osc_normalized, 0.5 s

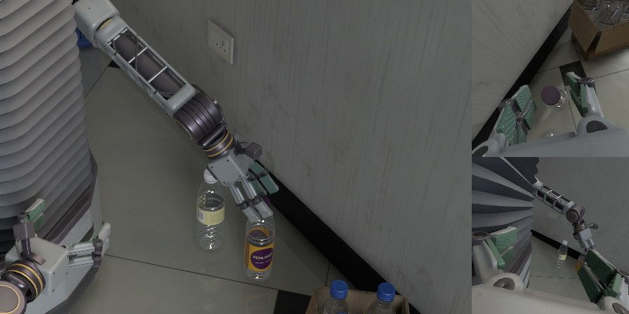R 355 -89 344, -4 100 -7, 99 3 -12, 112. L 589 237 215, 58 11 -81, 16 -99 -1, 66. Camera 913 -864 1184, -26 76 -60, 93 35 3

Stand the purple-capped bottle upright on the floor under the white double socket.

[0.000, 0.000, 0.000, 0.000, 0.000, 0.000, -1.00, 0.002, 0.001, -0.004, 0.000, 0.000, 0.000, 0.51]
